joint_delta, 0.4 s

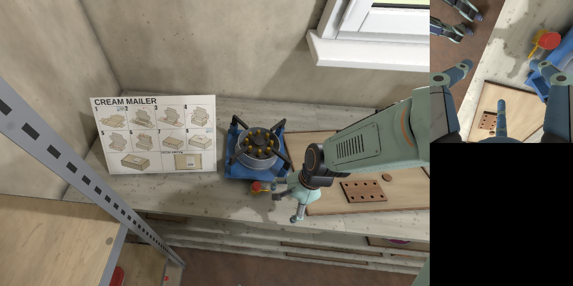R joints -13 20 132 -3 21 4, 346 85 917, 3 1 -100, 98 21 4, 109, tips 0 -63 147, 54 31 147, -54 31 147. Torso joints 302. Base. Camera 39 235 1545, 56 20 -81, 33 -94 0

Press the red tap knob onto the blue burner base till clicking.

R608518453522539606501t500499500i501500500m499500500 B500500500
